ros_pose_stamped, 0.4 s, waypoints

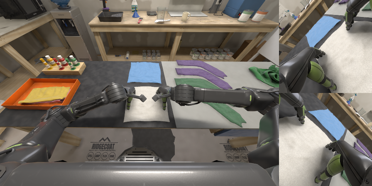R 414 -131 19, 1 1 -100, 98 19 1, 96, tips 15 -12 123, 21 106 124, 3 107 125, -13 107 121, -28 102 104. L 417 51 18, 2 0 -100, -97 23 -1, 96, tips 15 12 123, 21 -105 124, 4 -106 125, -13 -107 122, -28 -105 102. Base. Head 0 52. Camera 97 -1 496, 61 0 -79, 0 -100 0
right_pose: {position: {x: 0.4139, y: -0.1313, z: 0.0192}, orientation: {x: -0.636, y: -0.771, z: -0.008, w: 0.002}}
right_gripper: {position: 0.0960}
right_thumb: {thumb_x: 0.0146, thumb_y: -0.0119, thumb_z: 0.1231}
right_index: {index_x: 0.0214, index_y: 0.1055, index_z: 0.1243}
right_middle: {middle_x: 0.0034, middle_y: 0.1067, middle_z: 0.1252}
right_ring: {ring_x: -0.0127, ring_y: 0.1066, ring_z: 0.1214}
right_little: {little_x: -0.0278, little_y: 0.1016, little_z: 0.1038}
left_pose: {position: {x: 0.4168, y: 0.0507, z: 0.0179}, orientation: {x: -0.622, y: 0.783, z: -0.005, w: 0.006}}
left_gripper: {position: 0.0960}
left_thumb: {thumb_x: 0.0153, thumb_y: 0.0125, thumb_z: 0.1229}
left_index: {index_x: 0.0209, index_y: -0.1054, index_z: 0.1243}
left_middle: {middle_x: 0.0037, middle_y: -0.1065, middle_z: 0.1252}
left_ring: {ring_x: -0.0128, ring_y: -0.1068, ring_z: 0.1219}
left_little: {little_x: -0.0280, little_y: -0.1045, little_z: 0.1021}
base: {forward: 0.0000, left: 0.0000, turn_left: 0.000}
head: {pan: 0.000, tilt: 0.909}

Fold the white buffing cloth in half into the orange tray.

right_pose: {position: {x: 0.4145, y: -0.1316, z: 0.0143}, orientation: {x: -0.636, y: -0.771, z: -0.008, w: 0.002}}
right_thumb: {thumb_x: 0.0146, thumb_y: -0.0112, thumb_z: 0.1239}
right_index: {index_x: 0.0213, index_y: 0.1057, index_z: 0.1243}
right_middle: {middle_x: 0.0035, middle_y: 0.1068, middle_z: 0.1252}
right_ring: {ring_x: -0.0126, ring_y: 0.1066, ring_z: 0.1221}
right_little: {little_x: -0.0285, little_y: 0.1043, little_z: 0.1021}
left_pose: {position: {x: 0.4168, y: 0.0500, z: 0.0133}, orientation: {x: -0.622, y: 0.783, z: -0.005, w: 0.006}}
left_thumb: {thumb_x: 0.0149, thumb_y: 0.0119, thumb_z: 0.1237}
left_index: {index_x: 0.0208, index_y: -0.1054, index_z: 0.1244}
left_middle: {middle_x: 0.0038, middle_y: -0.1067, middle_z: 0.1258}
left_ring: {ring_x: -0.0127, ring_y: -0.1059, ring_z: 0.1221}
left_little: {little_x: -0.0281, little_y: -0.1041, little_z: 0.1025}
base: {forward: -0.0001, left: 0.0001, turn_left: 0.000}
head: {pan: 0.002, tilt: 0.909}
